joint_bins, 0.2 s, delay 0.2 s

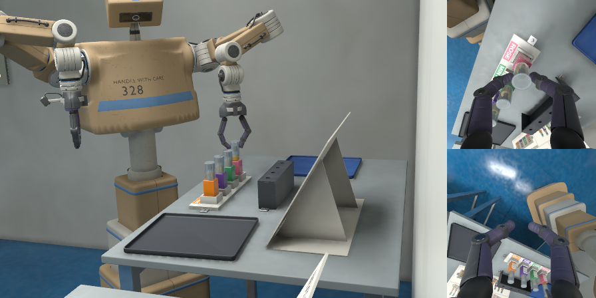R joints 140 54 -123 139 -75 25 14, 269 -326 1071, 0 0 -100, -92 40 0, 23, tips 0 -20 146, 0 20 146. L joints 115 25 -117 125 -65 9 77, 314 195 986, 0 0 -100, 35 94 1, 26, tips 0 22 146, 0 -21 147. Torso joints 556. Base. Camera 1752 -806 1357, -81 54 -21, 56 83 -5

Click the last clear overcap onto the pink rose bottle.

128 128 128 128 128 128 128 46 128 128 128 128 128 128 127 128 127 128 128 126 128 23 128 124 126 128 133 125 128 128 128 128
